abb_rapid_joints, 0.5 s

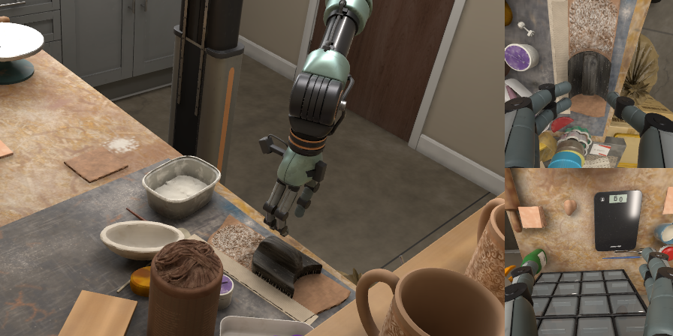R joints 55 0 57 0 -112 -90, 656 -237 303, 0 0 -100, 0 100 0, 126, tips 0 -75 146, 12 74 147, -12 74 147. L joints -15 70 61 79 -67 -22, 308 706 128, -1 0 -100, -99 -12 1, 44, tips 0 31 145, 12 -30 146, -12 -30 146. Torso joints 919. Camera 1003 1204 786, -63 -54 -56, -71 69 14
T_ROB_R: MoveAbsJ [54.9,0.0,56.9,0.0,-111.8,-90.1], vmax, fine, tool0;
T_ROB_R: g_MoveTo 126.1;
T_ROB_R: Set_thumb [0.0,-74.9,145.6];
T_ROB_R: Set_index [11.5,73.6,146.7];
T_ROB_R: Set_middle [-11.5,73.6,146.7];
T_ROB_L: MoveAbsJ [-15.0,69.5,61.1,79.4,-67.3,-22.3], vmax, fine, tool0;
T_ROB_L: g_MoveTo 43.5;
T_ROB_L: Set_thumb [0.0,30.7,145.3];
T_ROB_L: Set_index [11.5,-30.0,146.4];
T_ROB_L: Set_middle [-11.5,-30.0,146.4];
Set_torso [919.2];

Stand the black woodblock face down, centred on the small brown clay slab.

T_ROB_L: MoveAbsJ [-8.0,62.7,54.7,72.0,-67.7,-26.6], vmax, fine, tool0;
T_ROB_L: g_MoveTo 44.1;
T_ROB_L: Set_thumb [0.0,31.0,145.4];
T_ROB_L: Set_index [11.5,-30.4,146.4];
T_ROB_L: Set_middle [-11.5,-30.4,146.4];
